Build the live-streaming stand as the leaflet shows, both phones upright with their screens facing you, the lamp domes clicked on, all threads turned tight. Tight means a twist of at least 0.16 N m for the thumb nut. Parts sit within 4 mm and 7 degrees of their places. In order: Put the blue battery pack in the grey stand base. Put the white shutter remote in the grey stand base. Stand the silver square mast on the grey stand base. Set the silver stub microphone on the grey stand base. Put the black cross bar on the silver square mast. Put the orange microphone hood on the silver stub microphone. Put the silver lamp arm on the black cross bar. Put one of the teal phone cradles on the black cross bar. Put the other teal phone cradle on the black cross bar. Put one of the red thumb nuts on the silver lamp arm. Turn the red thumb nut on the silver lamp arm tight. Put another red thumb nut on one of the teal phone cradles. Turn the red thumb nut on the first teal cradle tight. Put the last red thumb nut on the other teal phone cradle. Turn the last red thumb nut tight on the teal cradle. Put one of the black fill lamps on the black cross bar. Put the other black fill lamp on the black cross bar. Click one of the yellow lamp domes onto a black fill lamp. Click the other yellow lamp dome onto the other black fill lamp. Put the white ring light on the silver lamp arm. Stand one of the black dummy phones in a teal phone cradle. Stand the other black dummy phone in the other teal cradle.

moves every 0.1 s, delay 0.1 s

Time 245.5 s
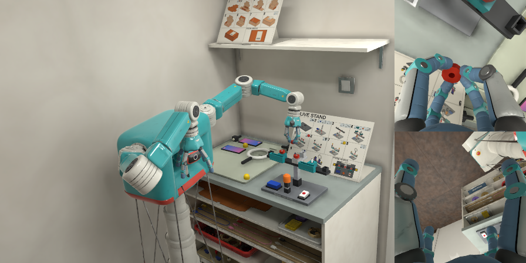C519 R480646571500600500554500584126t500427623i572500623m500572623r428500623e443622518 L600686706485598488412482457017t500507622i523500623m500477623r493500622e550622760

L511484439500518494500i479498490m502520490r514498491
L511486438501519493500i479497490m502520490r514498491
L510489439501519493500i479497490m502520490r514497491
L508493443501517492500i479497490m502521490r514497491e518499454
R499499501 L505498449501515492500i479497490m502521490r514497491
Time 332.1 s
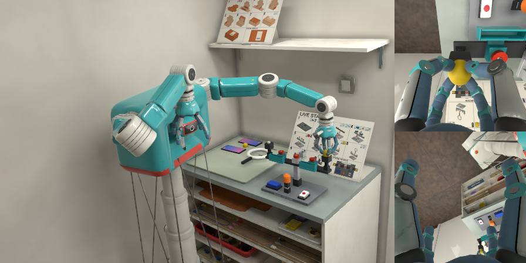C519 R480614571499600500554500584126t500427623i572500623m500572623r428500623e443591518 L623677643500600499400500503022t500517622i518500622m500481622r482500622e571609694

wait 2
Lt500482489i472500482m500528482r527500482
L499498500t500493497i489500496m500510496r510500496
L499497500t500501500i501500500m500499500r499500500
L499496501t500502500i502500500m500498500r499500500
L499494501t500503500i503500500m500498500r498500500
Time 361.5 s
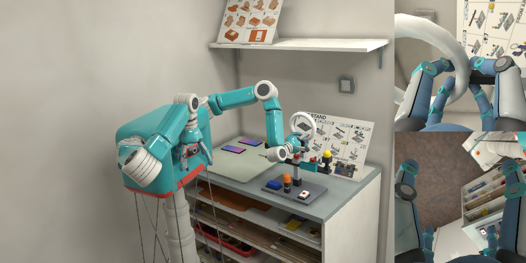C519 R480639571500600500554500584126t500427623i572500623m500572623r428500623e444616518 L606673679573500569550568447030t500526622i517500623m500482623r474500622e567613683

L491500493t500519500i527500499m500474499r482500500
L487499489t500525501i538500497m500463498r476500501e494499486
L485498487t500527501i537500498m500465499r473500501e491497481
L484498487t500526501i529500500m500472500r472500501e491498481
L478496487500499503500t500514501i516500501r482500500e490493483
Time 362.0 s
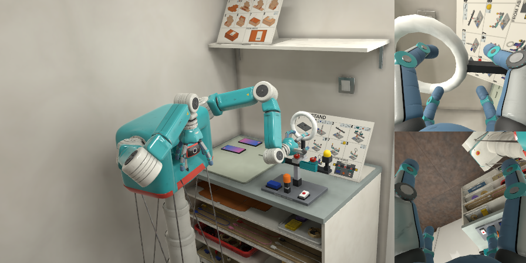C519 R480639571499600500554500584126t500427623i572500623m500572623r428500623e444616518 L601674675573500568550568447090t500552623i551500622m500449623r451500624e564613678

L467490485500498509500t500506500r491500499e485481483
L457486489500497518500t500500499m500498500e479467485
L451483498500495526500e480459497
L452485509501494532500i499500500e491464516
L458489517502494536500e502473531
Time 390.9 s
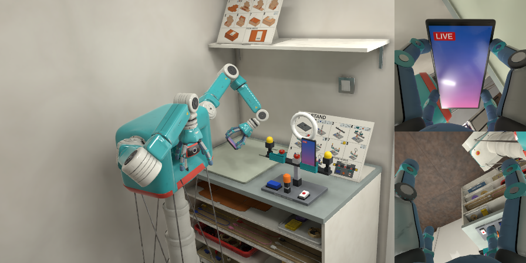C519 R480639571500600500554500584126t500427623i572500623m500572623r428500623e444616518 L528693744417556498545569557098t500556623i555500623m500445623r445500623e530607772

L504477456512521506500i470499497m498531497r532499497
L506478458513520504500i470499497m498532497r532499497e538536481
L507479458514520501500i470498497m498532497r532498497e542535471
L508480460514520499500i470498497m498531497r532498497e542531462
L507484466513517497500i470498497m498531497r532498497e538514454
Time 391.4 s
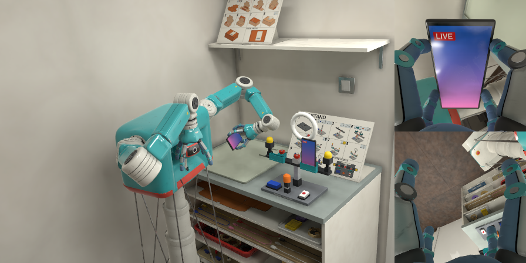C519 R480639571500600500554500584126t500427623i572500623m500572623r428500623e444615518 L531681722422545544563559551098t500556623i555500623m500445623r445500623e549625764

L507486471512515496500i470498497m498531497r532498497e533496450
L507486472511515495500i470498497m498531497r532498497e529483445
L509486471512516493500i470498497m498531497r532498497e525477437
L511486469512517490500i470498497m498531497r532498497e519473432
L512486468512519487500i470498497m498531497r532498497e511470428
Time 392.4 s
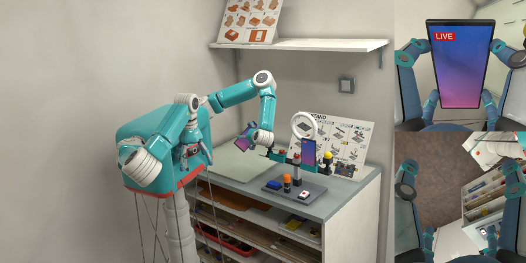C519 R480639571499600500554500584126t500427623i572500623m500572623r428500623e444616518 L546667691488528595599506511098t500556623i555500623m500445623r445500623e567605696

L517493476506522478500i470498497m497531497r532498497e470481446
L518494478503522476500i470498497m497531497r532498497e463480448
L520496481501522475500i470498497m497531497r532498497e465485457
L522498487499523475500i470498497m497531497r532498497e475495469
L523501492497523475500i470498497m497531497r532498497
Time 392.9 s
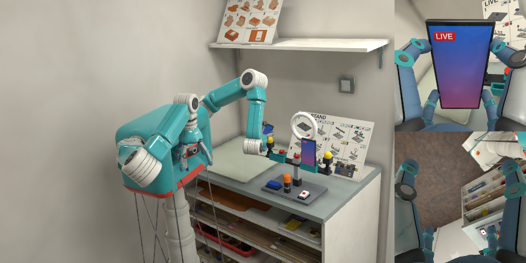C519 R480639571499600500554500584126t500427623i572500623m500572623r428500623e444616518 L559664679537514592588463470098t500556623i555500623m500445623r445500623e551595667

L523504497495522477500i470498497m497531497r532498497
L523507502494520480500i470498497m497531497r532498497
L520508506493516485500i470497497m497531497r532497497
L515508508494512489500i470497497m497531497r532497497
L509506506497507494500i470497497m497531497r532497497
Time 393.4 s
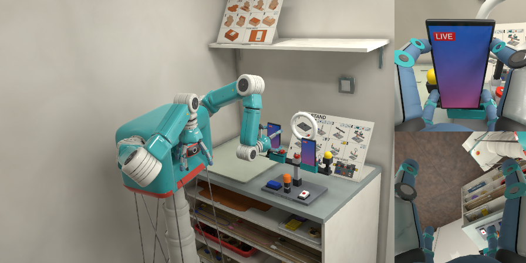C519 R480639571500600500554500584126t500427623i572500623m500572623r428500623e444615518 L572668678570501572553432450098t500556623i555500623m500445623r445500623e546597659

L502502503499502498500i470497497m497531497r532497497
Li470497497m497532497r531497497
Li470497497m497532497r531497497
Li470497497m496531497r532497497
Li470497497m496531497r532497497
L500498499i470497497m496531497r532497497
L501498497502500501500i470497497m496531497r531497496
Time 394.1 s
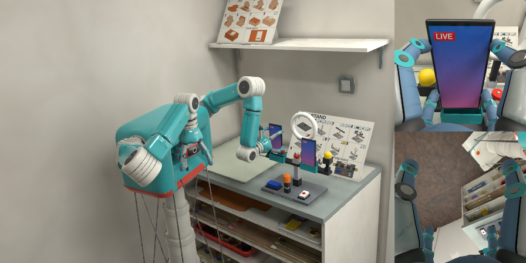C519 R480639571500600500554500584126t500427623i572500623m500572623r428500623e444615518 L573669679572500569549429449098t500556623i555500623m500445623r445500623e547599658

L502499496503500501500i470497497m496531497r531497496
L501499498502500501500i470497497m496531496r531497496
L500500500i470497497m496531497r531497497
L499502501i470497497m496531497r531497497
L499504501i470497497m496531496r531497496
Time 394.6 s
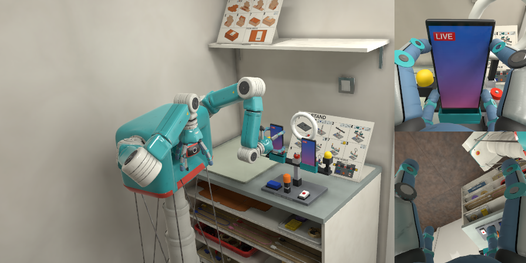C519 R480639571499600500554500584126t500427623i572500623m500572623r428500623e444615518 L574669678572499569550431447098t500556623i555500623m500445623r445500623e547600658

L499505501i470497497m496531496r531497496
L499506501i470497497m496531496r531497496
L498508501i470497497m496531496r531497496
L498509502499500499500i470497497m496531496r531497496
L498509503i471497498m496531497r531497497
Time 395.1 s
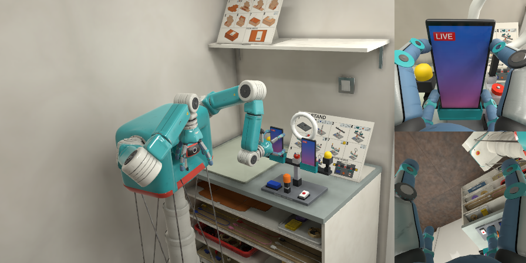C519 R480639571500600500554500584126t500427623i572500623m500572623r428500623e444615518 L574673678572499569550431447098t500556623i555500623m500445623r445500623e547604657

L498509503498500499500i471497498m496531497r531497497
L498507503498500499500i471497497m496531496r531497496
L498504503i471497497m496531496r531497496
Lt499482500i471497498m496531497r531497497
Li471497498m496531497r531497497
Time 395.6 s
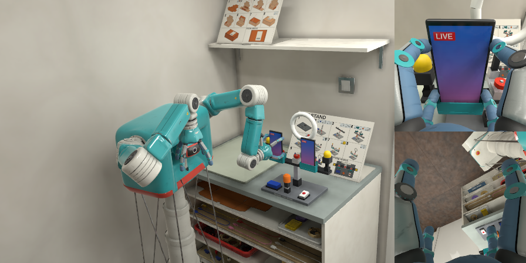C519 R480639571500600500554500584126t500427623i572500623m500572623r428500623e444615518 L573678680572500569549429449098t500556623i555500623m500445623r445500623e549608656

L499499500i471497498m496531497r531497497
Li471497497m496531496r531497496
Li471497497m496531496r531497496
Lt499482500i471497498m496531497r531497497
Lt499482500i471497498m496531497r531497497
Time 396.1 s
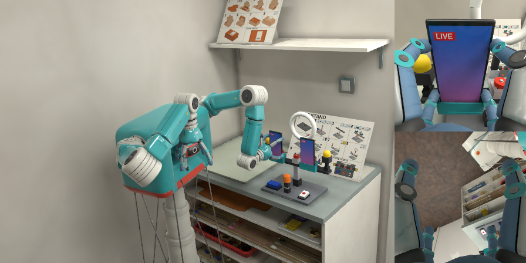C519 R480639571500600500554500584126t500427623i572500623m500572623r428500623e444615518 L573678680572500569549429449098t500556624i555500623m500445623r445500623e549608655

Lt499482500i471497498m496531497r531497497
Lt500488500i481498499m497521499r521498499
Lt500497500i495499500m499505500r505499500
L499499500t500501500i501500500m500499500r499500500
L498499500t500502500i502500500m500498500r498500500
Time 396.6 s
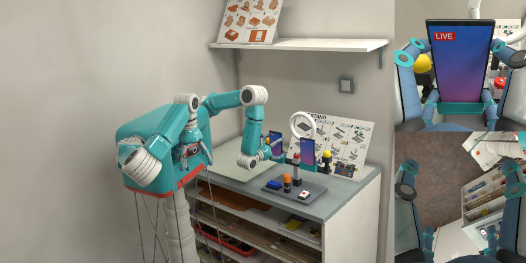C519 R480639571500600500554500584126t500427623i572500623m500572623r428500623e444615518 L573678680572500569549429449099t500556623i556500623m500444623r444500623e549608655

L498499499t500503500i503500500m500497500r497500500
Lt500505500i505500500m500496500r495500500
L498499499t500510499i510500500m500491500r490500500
L496499498t500507500i507500500r492500500
L493499495t500503500m500496500r496500500
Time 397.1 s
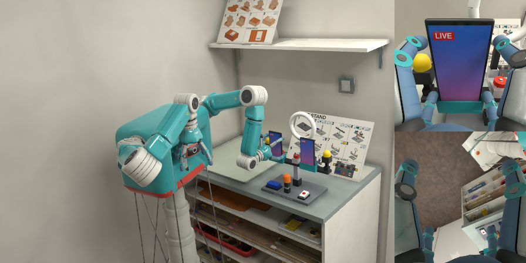C519 R480639571500600500554500584126t500427623i572500623m500572623r428500623e444615518 L573678679572500569549429449112t500563623i563500623m500438623r437500623e548608655

L489498491
L486498488499501499500r501500500
L484498487
L484495487500501500500e484497488
L485485488500505500500
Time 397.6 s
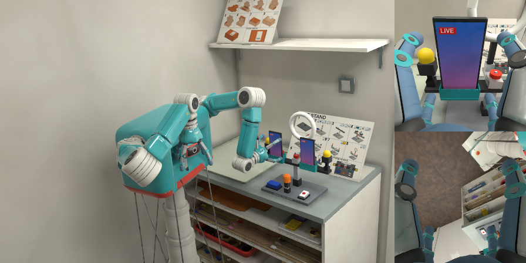C519 R480639571500600500554500584126t500427623i572500623m500572623r428500623e444615518 L567678674573500568548429449120t500567623i567500623m500433623r434500623e545609652

L486475489500509500500e488480499
L486470490500510500500e495478506
L486471491500510500500e494478506
L487473490500510500500e489479504
L489475491500509500500
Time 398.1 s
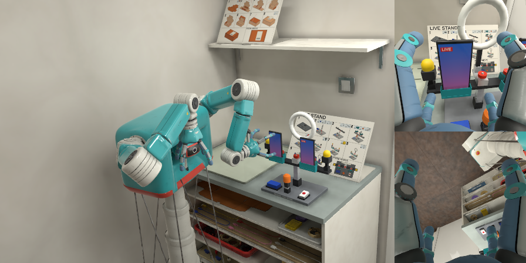C519 R480639571499600500554500584126t500427623i572500623m500572623r428500623e444615518 L560667667582500557540429442120t500567623i567500623m500433623r434500623e539599651

L491481494500507499500
L494488497500504499500
L497494498
hold
hold
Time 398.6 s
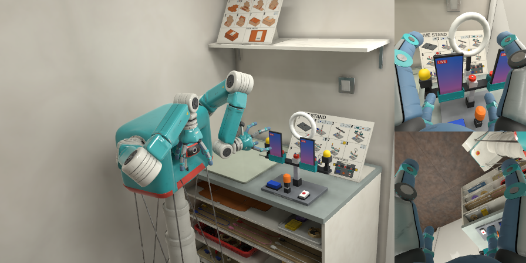C519 R480639571500600500554500584126t500427623i572500623m500572623r428500623e444616518 L556658663588500547533429438120t500567623i567500623m500433623r434500623e534592652

hold
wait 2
Lt500493503i496500502m500504502r504500502
Lt500468507i487500505m500513505r512500505
Lt500445504i464500508m500536508r535500508
Lt500431491i456500505m500544506r543500505
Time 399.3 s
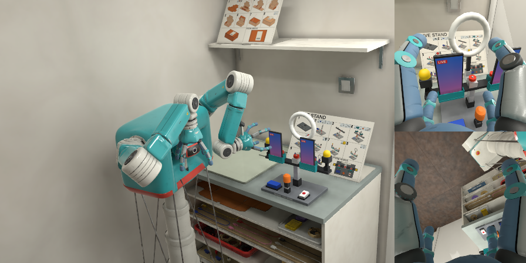C519 R480639571500600500554500584126t500427623i572500623m500572623r428500623e444616518 L556659663588500548533429438094t500548629i560500626m500440626r440500626e534592652

Lt500440480i465500503m500535503r534500503
Li482500500r519500500
Lm500506500r507500500
Lt500499500i496500498m500502499r504500499
Lt500504503i494500491m500509491r508500491
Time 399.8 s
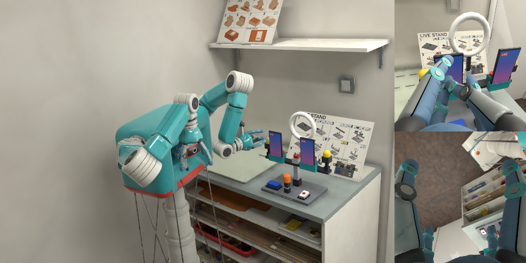C519 R480639571500600500554500584126t500427623i572500623m500572623r428500623e444616518 L556659663588500548533429438000t500482614i522500631m500474632r478500631e534592652

Lt500509505i495500477m500510476r509500476
Lt500514507i500500466m500504464r499500464
Lt500514507i505500472m500502468r493500470
Lt500512506i507500483m500503475r493500485
Li503500493m500498493r495500496
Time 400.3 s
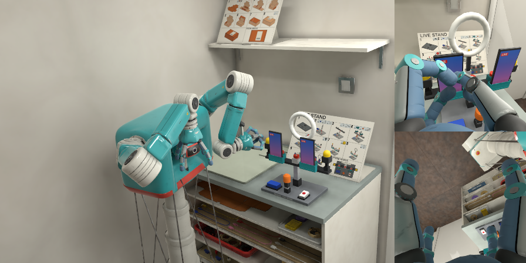C519 R480639571500600500554500584126t500427623i572500623m500572623r428500623e444616518 L556659663588500548533429438000t500495622i516500596m500483597r484500595e534592652

Lt500504501i503500497m500498497r498500497
Li501500498m500500497
L501499500498498504500i501500499r499500498e499493504
L502500498494496509500
L508505495488492513500
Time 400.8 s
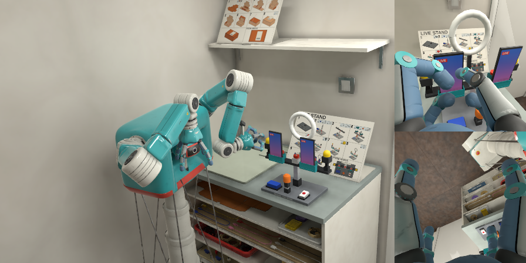C519 R480639571500600500554500584126t500427623i572500623m500572623r428500623e444615518 L556659663587504549537429441006t500500623i519500591m500481591r481500591e534591653

L515512492482488516500
L523520488478485515500
L527527485476483511500
L529532483475482507500
L530535483475480504500
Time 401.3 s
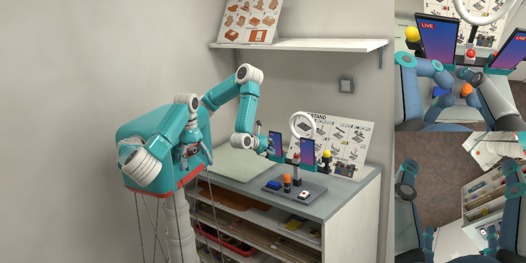C519 R480639571500600500554500584126t500427623i572500623m500572623r428500623e444615518 L567671657567544560565426483006t500500623i519500591m500481591r481500591e547589667

L530537483476478501500
L530539483477476499500
L529539484478475497500
L528540485479473495500e513534499
L527540487480471494500
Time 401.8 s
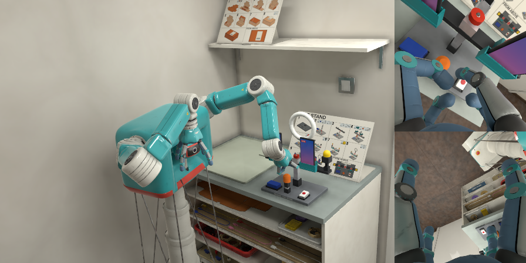C519 R480639571500600500554500584126t500427623i572500623m500572623r428500623e444615518 L583693648540570559557431544006t500500623i519500591m500481591r480500591e559605671

L526540488482470492500
L523537492485470491500
L520533496487471492500
L515526501489476493500
L511518505492482494500
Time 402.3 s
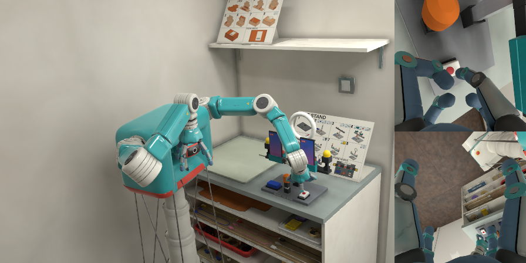C519 R480639571500600500554500584126t500427623i572500623m500572623r428500623e444615518 L595714643520582553511444582006t500500623i519500591m500481591r480500591e563626670

L507509505496490496500
hold
hold
L499498500
hold
L501500502
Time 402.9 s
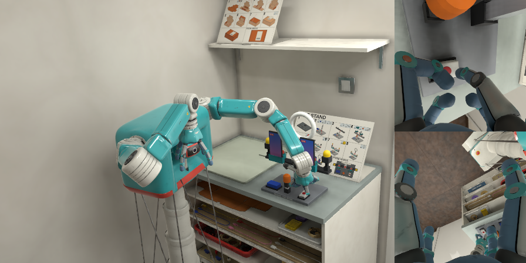C519 R480639571500600500554500584126t500427623i572500623m500572623r428500623e444615518 L598718644517584551497448586006t500500623i519500591m500481591r480500591e564631671

L503502504
L506505505
L508506505
L506506505
L504506504
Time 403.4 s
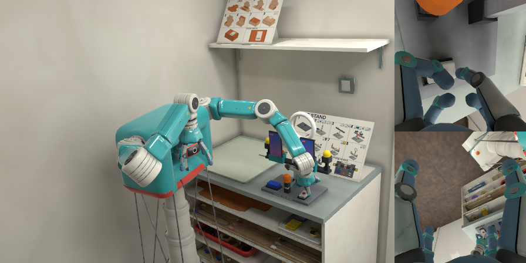C519 R480639571499600500554500584126t500427623i572500623m500572623r428500623e444616518 L600720646517584551498448586006t500500623i519500591m500481591r480500591e564633671

L502505503
L500503502
L499501500
L498501499
L497500499
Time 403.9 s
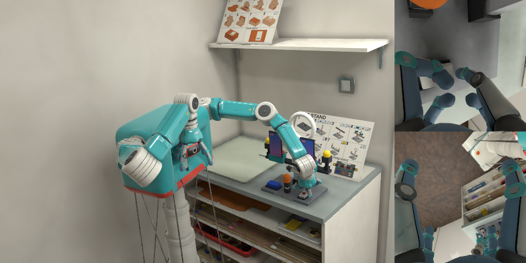C519 R480639571500600500554500584126t500427623i572500623m500572623r428500623e444616518 L602723647517584551498448586006t500500623i519500591m500481591r480500591e564636671

L497499499
L497499498
L497499498
L497500499
L498500499
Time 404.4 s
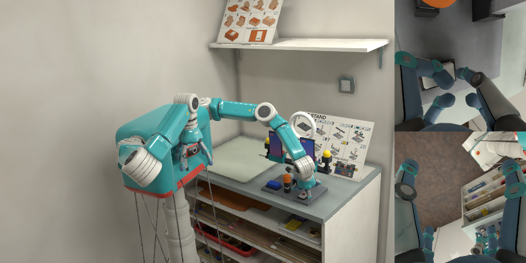C519 R480639571500600500554500584126t500427623i572500623m500572623r428500623e444616518 L601724646517584551498448586006t500500623i519500591m500481591r480500591e564636671

L498500499
L498500500
L499500500
hold
hold
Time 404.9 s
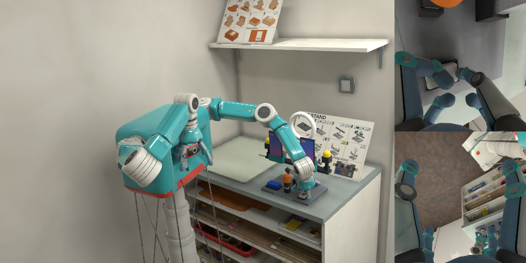C519 R480639571500600500554500584126t500427623i572500623m500572623r428500623e444616518 L600725645517584551498448586006t500500623i519500591m500481591r480500591e564637670

L499497501
L498494500
L498490499
L496488498
L495486496
